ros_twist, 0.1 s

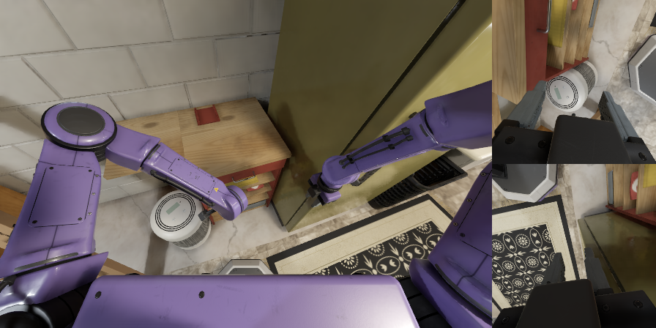R 375 -233 956, 2 1 -100, 95 31 3, 32. L 378 88 918, 39 11 -92, -87 -28 -40, 80. Base. Head 0 54. Camera 122 32 1534, 58 -2 -81, 0 -100 2

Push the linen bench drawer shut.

right_twist: {linear: {x: 0.000, y: 0.000, z: 0.000}, angular: {x: 0.00, y: 0.00, z: 0.00}}
right_gripper: {position: 0.032}
left_twist: {linear: {x: -0.080, y: 0.047, z: 0.030}, angular: {x: 0.00, y: 0.10, z: -0.02}}
left_gripper: {position: 0.084}
cmd_vel: {linear: {x: 0.000, y: 0.000}, angular: {z: 0.00}}
head: {pan: 0.00, tilt: 0.00}
